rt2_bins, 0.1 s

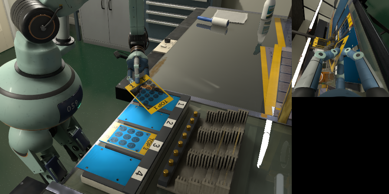R 266 143 884, 37 -89 -26, -1 28 -96, 0, tips 0 -8 146, 5 4 146, -6 4 146. Base. Camera 613 -677 1428, -29 77 -57, 93 36 1

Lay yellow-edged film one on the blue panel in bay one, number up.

0 121 133 123 117 129 148 234 128 128 128 128 128 128 128 128 128 128 128 128
